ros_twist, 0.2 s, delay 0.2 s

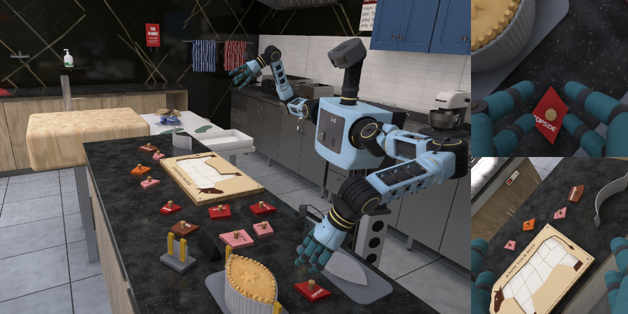R 397 -465 407, 80 -8 -60, -41 -80 -44, 112, tips 19 -66 131, 19 66 131, -19 66 131, -19 -66 131. L 439 537 96, 36 -23 -90, -54 -84 0, 27, tips 19 22 131, 19 -22 131, -19 -22 131, -19 21 131. Base. Camera 780 1157 612, -22 -91 -34, -97 22 3

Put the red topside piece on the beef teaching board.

right_twist: {linear: {x: 0.001, y: 0.002, z: 0.001}, angular: {x: 0.00, y: 0.00, z: 0.00}}
right_gripper: {position: 0.112}
right_thumb: {thumb_x: 0.000, thumb_y: 0.000, thumb_z: 0.000}
right_index: {index_x: 0.000, index_y: 0.000, index_z: 0.000}
right_middle: {middle_x: 0.000, middle_y: 0.000, middle_z: 0.000}
right_ring: {ring_x: 0.000, ring_y: 0.000, ring_z: 0.000}
left_twist: {linear: {x: -0.006, y: 0.002, z: -0.025}, angular: {x: 0.03, y: 0.03, z: 0.04}}
left_gripper: {position: 0.028}
left_thumb: {thumb_x: 0.000, thumb_y: 0.000, thumb_z: 0.000}
left_index: {index_x: 0.000, index_y: 0.000, index_z: 0.000}
left_middle: {middle_x: 0.000, middle_y: 0.000, middle_z: 0.000}
left_ring: {ring_x: 0.000, ring_y: 0.000, ring_z: 0.000}
cmd_vel: {linear: {x: 0.000, y: 0.000}, angular: {z: 0.00}}
